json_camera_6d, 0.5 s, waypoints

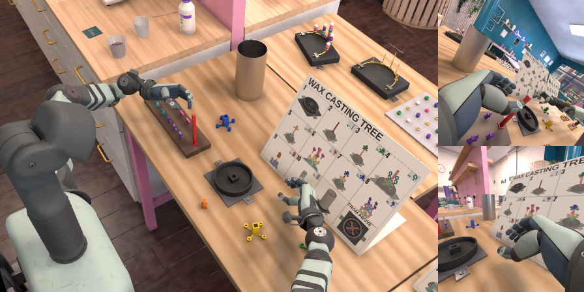R 183 118 1243, -59 -14 79, 53 -81 25, 28, tips 13 19 104, 18 60 105, 3 59 105, -10 60 102. L -108 -125 1345, 54 66 -52, -84 40 -36, 28, tips 13 -19 104, 18 -60 105, 3 -59 105, -10 -60 102. Base. Camera 1093, 1 -65 -76
{"right": {"position": [0.183, 0.118, 1.243], "rotation": [-0.602, -0.574, -0.555, 0.535, -0.806, 0.254], "gripper": 0.028, "thumb": [0.013, 0.019, 0.104], "index": [0.018, 0.060, 0.105], "middle": [0.003, 0.059, 0.105], "ring": [-0.010, 0.060, 0.102]}, "left": {"position": [-0.108, -0.125, 1.345], "rotation": [0.029, -0.632, -0.774, -0.843, 0.401, -0.359], "gripper": 0.028, "thumb": [0.013, -0.019, 0.104], "index": [0.018, -0.060, 0.105], "middle": [0.003, -0.059, 0.105], "ring": [-0.010, -0.060, 0.102]}, "base": [0.000, 0.000, 0.000]}

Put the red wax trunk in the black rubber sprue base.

{"right": {"position": [0.182, 0.118, 1.241], "rotation": [-0.601, -0.576, -0.554, 0.535, -0.805, 0.256], "gripper": 0.028, "thumb": [0.013, 0.018, 0.104], "index": [0.018, 0.059, 0.105], "middle": [0.003, 0.059, 0.105], "ring": [-0.010, 0.060, 0.102]}, "left": {"position": [-0.076, -0.075, 1.339], "rotation": [0.011, -0.647, -0.762, -0.842, 0.405, -0.356], "gripper": 0.028, "thumb": [0.013, -0.018, 0.104], "index": [0.018, -0.060, 0.105], "middle": [0.003, -0.059, 0.105], "ring": [-0.010, -0.060, 0.102]}, "base": [0.000, 0.000, 0.000]}
